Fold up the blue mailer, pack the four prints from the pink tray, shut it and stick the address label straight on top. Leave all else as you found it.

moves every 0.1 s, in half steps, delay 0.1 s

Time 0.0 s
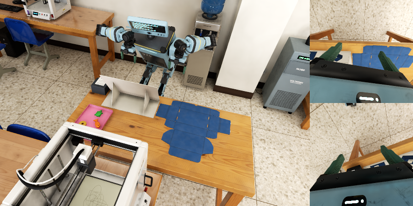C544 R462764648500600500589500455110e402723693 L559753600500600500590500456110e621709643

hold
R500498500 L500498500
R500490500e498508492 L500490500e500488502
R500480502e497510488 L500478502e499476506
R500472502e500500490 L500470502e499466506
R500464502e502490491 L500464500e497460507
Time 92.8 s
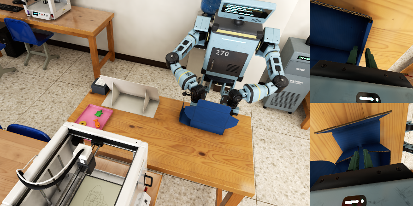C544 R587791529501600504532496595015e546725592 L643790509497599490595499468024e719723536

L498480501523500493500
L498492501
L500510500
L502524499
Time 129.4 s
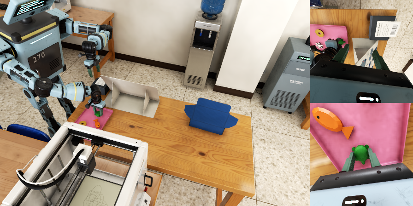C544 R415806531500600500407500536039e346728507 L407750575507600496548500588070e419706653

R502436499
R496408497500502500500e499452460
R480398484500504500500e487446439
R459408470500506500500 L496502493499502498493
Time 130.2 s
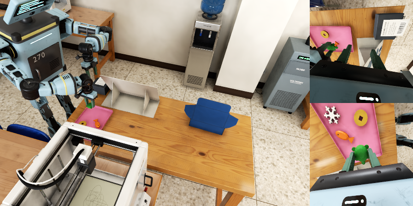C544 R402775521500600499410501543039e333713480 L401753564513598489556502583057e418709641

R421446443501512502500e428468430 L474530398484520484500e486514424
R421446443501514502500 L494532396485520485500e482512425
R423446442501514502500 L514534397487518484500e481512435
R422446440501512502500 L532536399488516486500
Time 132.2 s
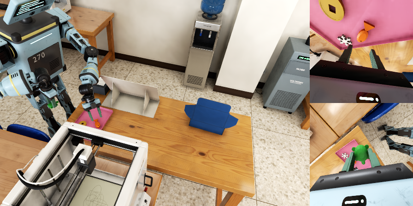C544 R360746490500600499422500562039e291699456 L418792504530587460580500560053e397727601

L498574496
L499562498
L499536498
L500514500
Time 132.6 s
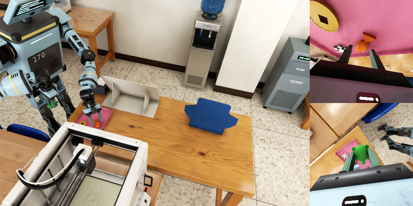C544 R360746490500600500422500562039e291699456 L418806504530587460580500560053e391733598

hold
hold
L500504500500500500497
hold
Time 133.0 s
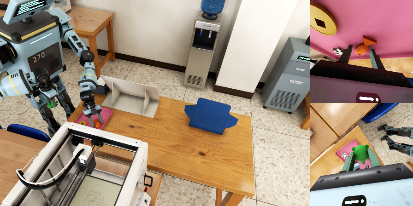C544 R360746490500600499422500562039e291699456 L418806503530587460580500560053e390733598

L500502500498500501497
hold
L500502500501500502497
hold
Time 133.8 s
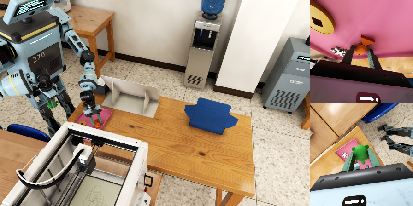C544 R360746490500600500422500562039e291699456 L418806504530586460580500560041e391733598

L500502500501498502497
hold
L500502500498500501497
hold
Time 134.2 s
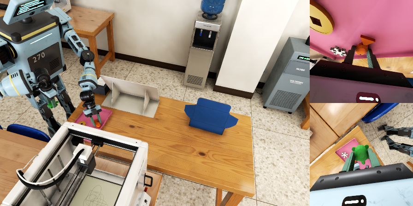C544 R360746490500600500422500562039e291699456 L418806503530587460580500560034e391732598

L498504501500500500497
hold
hold
hold
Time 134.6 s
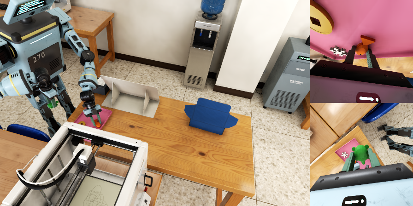C544 R360746490500600499422500562039e291699456 L418806504531586460580500560033e391732598

L498492501
L498474501
L502434499
L498404505
L491398525e557450542
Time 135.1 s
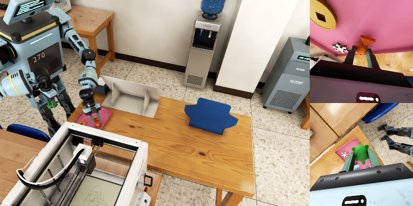C544 R360746490500600500422500562039e291699456 L418800504530586460580500560033e394730600

L478406548
L470424571501498502500
L463438584501496502500
L460446590
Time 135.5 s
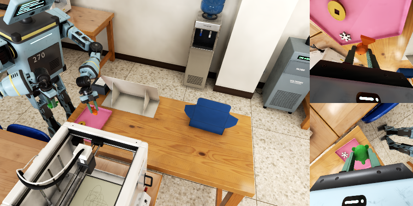C544 R360746490500600500422500562039e291699456 L413778515531586460579500561033e409720615

L458446591500496500500e535476572
L461448592e528472569
L463452586501498502500
L477470554
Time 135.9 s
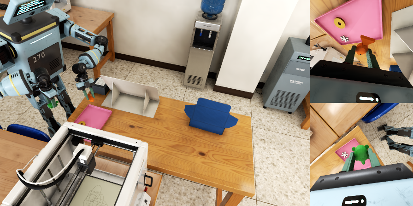C544 R360746490500600500422500562039e291699456 L405767535532586460578500563033e415715631

L490492519503498501500
L498502501
hold
hold
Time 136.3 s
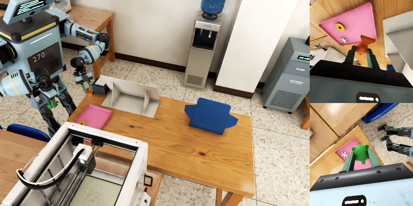C544 R360746490500600500422500562039e291699456 L402764539532587462577500564033e415714632

hold
B499501499
B497505497
B494510494
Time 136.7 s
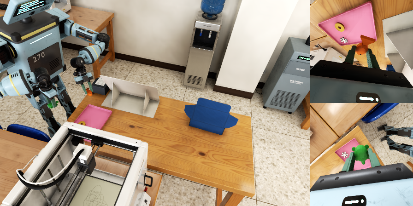C544 R360746490500600500422500562039e291699456 L402764539532587462577500564033e415714632

B490516490
B487521487
B484525485
B482529483
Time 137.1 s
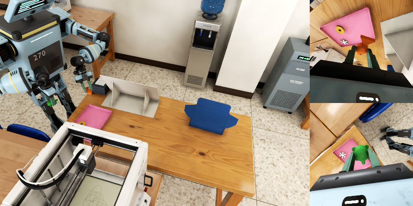C544 R356746497500600500424500565039e285699467 L400764545531587461579500561033e416714638

B480532480
B479534478
B478536477
B477537477
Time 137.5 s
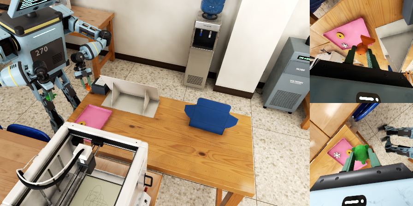C544 R350746509500600500427500569039e279699481 L397764554529587459582500557033e417714645

B477538477
B477537477
B478535478
B479533480
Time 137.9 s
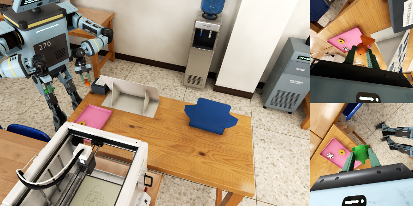C544 R343746527500600499433500574039e268699507 L392764568525587457586500550033e421714659

B481530482
B484526483
B487522486
B489518489
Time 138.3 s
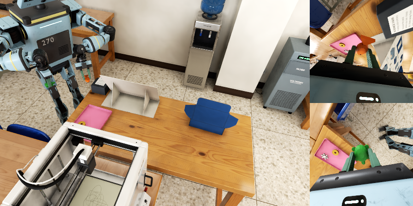C544 R338746540500600499437501578039e263699522 L390764578523587456589500546033e423714667

B492512492
B495507495
hold
B500502499
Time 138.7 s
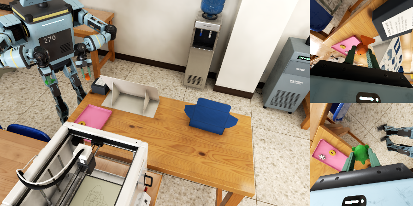C544 R337746545500600499439501579039e262699527 L389764582522587455590500544033e424714669

B500504496
B500507493
B500510490
B499513488
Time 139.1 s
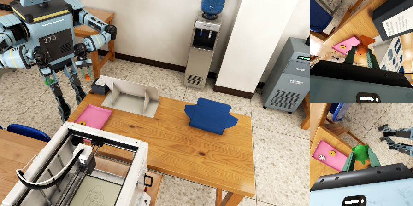C544 R336746545500600500440500580039e261699529 L390764582522587455590500543033e425714669

B499516485
B500518483
B500520480
B499522478
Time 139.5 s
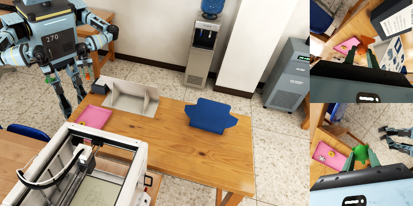C544 R336746549500600500443500582039e260699536 L390764584520587454592500539033e430714669

B499524476
B499526474
B500529472
B500531470
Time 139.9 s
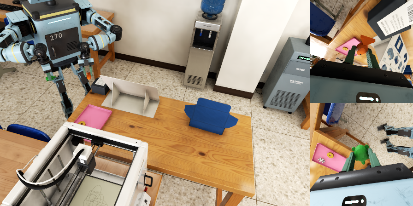C544 R334746555500600500449500586039e258699547 L392764586516587453595500532033e437714668

B500532468
B499533467
B499535465
B500536464
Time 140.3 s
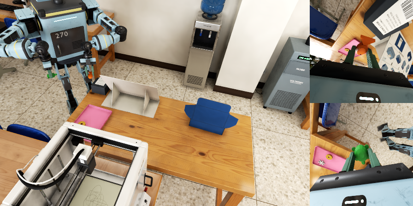C544 R334746563500600500457500590039e257699562 L394764588512587452597500523033e446714666

B500537463
B500539462
B500540461
B500540461
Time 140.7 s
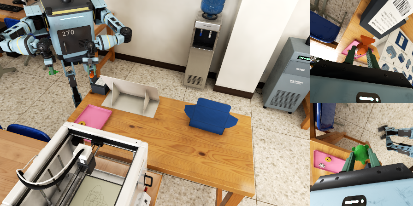C544 R334746573500600500469500595039e259699585 L397764591506587450599500511033e460714661

B499540460
B499540460
B500540460
B500540460
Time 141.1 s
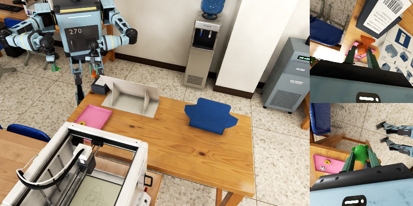C544 R336746584500600499481500598039e262699604 L400764594500587450600500499033e471714655

B500540460
B500540461
B500539462
B499539462
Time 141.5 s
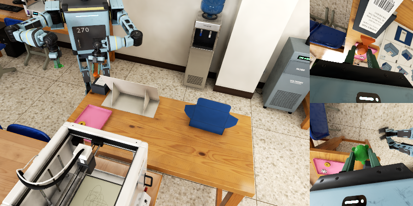C544 R339746593500600500492500600039e268699622 L404764596494587450599500487033e481714648

B499538463
B500536464
B500534466
B500533467
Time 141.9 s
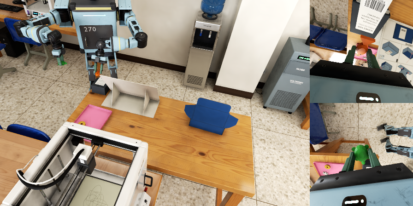C544 R342746601500600499502501600039e273699635 L407764597489587451597500477033e488714643

B499532468
B499531470
B499529472
B500526474
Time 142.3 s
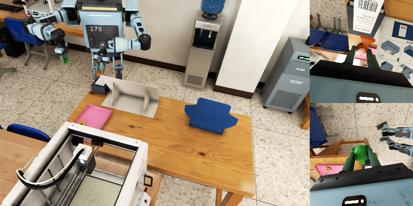C544 R346746608500600500512500599039e280699649 L410764598484587453595500468033e495714636

B500524476
B500522479
B499519481
B499517483
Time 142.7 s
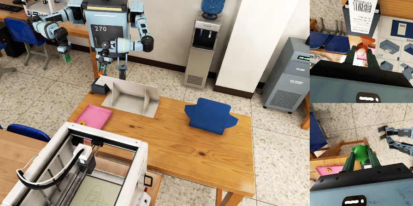C544 R349746614500600500520500598039e288699660 L412764599481587454592500461033e501714629

B500515485
B500513488
B500510490
B500507493
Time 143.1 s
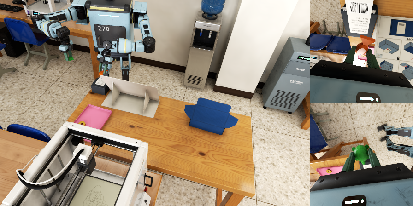C544 R352746617500600500524500597039e292699665 L414764599479587455590500457033e504714626

B500504496
hold
B500501500
B500502500
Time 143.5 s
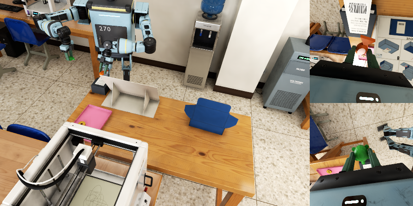C544 R352746618500600500525500597039e293699666 L414764599478587455590500456033e504714625

B501505500
B502507500
B503509500
B503511500
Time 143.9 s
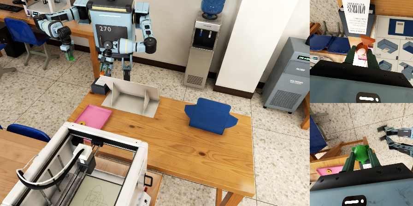C544 R354746617500600500525500597039e295699665 L416764598478587455590500456033e507714624

B504513500
B504515501
B505517501
B505518500
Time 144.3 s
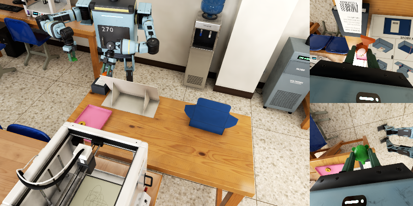C544 R359746615500600500525500597039e300699663 L421764597478587455590500456033e511714623

B506520500
B506522501
B507524501
B508525501
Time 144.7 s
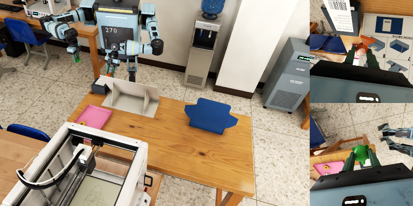C544 R369746611500600500524500597039e311699659 L431764593478587455590500456033e522714619

B508526501
B508528501
B508530500
B509531501
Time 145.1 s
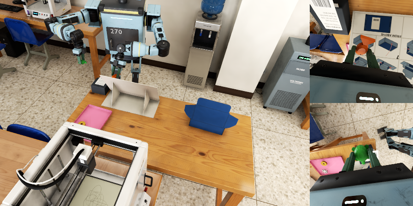C544 R379746607500600500524500597039e319699656 L441764589479587455590500456033e531714616

B510532501
B510534501
B510535501
B510536501
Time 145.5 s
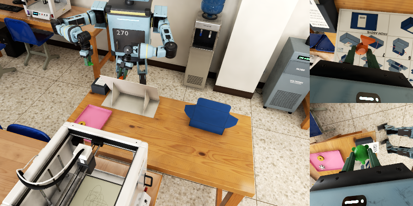C544 R394746602500600500524500597039e337699649 L457764584479587455590500457033e548714610

B511537501
B511538501
B511538501
B511539501
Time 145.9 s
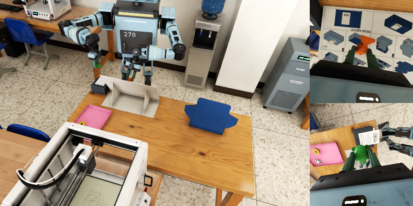C544 R410746596500600500524500597039e353699643 L473764578479587455590500457033e564714605

B512540501
B512540501
B512540501
B512541501
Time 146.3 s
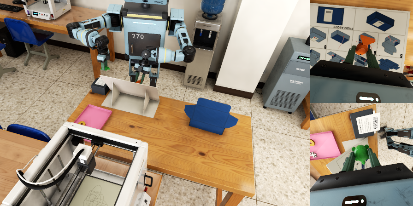C544 R428746589500600500523500597039e370699636 L490764572479587455590500457033e582714599

B512541502
B512541502
B512541501
B512542501
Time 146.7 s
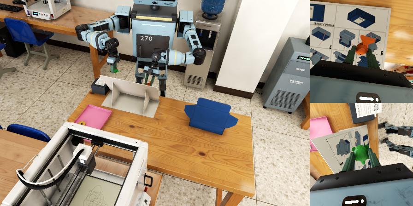C544 R443746584500600500523500597039e383699631 L506764566479587455591500458033e595714594

B512541501
B512541501
B512540501
B511540501
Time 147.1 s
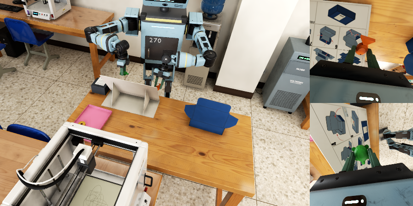C544 R461746577500600500523500597039e400699625 L524764560479587455591500458033e613714588

B511539501
B511539501
B511538501
B511537501
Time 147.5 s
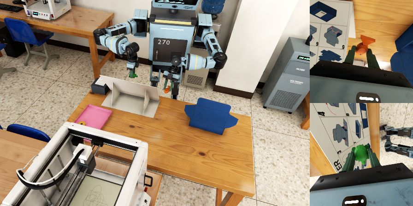C544 R480746571500600500522500597039e421699617 L543764554479587455591500458033e634714582

B511536501
B510536501
B510534501
B510533501
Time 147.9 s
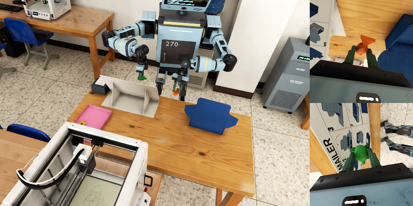C544 R496746565500600500522500598039e437699611 L558764548479587455591500459033e649714577

B509532501
B509531501
B508529501
B508527501
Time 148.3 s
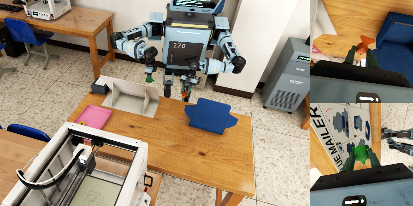C544 R509746560500600500522500598039e450699607 L572764544480587454591500459033e663714573

B508526501
B507524501
B506523501
B506521501
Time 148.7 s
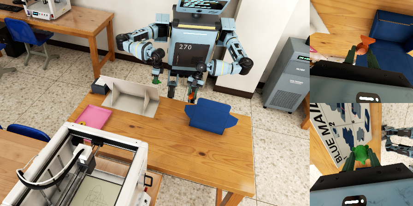C544 R520746557500600500521500598039e461699603 L583764540480587454591500459033e673714569

B506519500
B505517500
B505516500
B504514501
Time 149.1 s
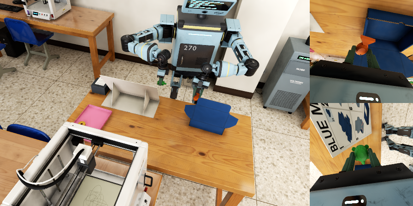C544 R528746554500600500521500598039e468699600 L591764538480587454591500459033e681714567

B503512501
B503510500
B502508500
B502505500
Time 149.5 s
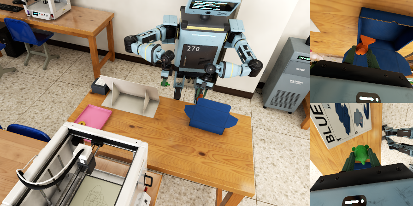C544 R533746552500600500521500598039e472699599 L596764536480587454591500459033e685714566

B501503500
hold
hold
L521520473500508500500
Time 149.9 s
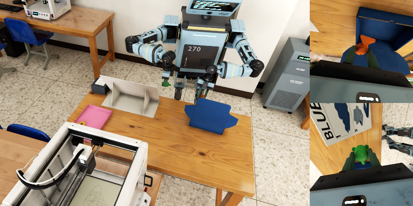C544 R535746552500600500521500598039e473699598 L597764536480587454591500459033e686714565

L544542442500516500500
L555556430500520500500
L550558434498520502500
L538570451498516502500
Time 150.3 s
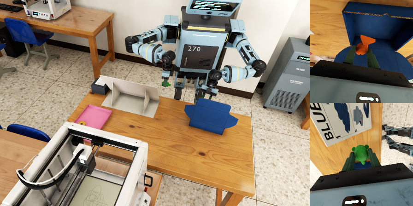C544 R535746552500600500521500598039e473699598 L605772526476587457587500451033e693716568

L527584467500510500500e506528512
L515596481e492536510
L506596492e484544511
L502584500e484542511
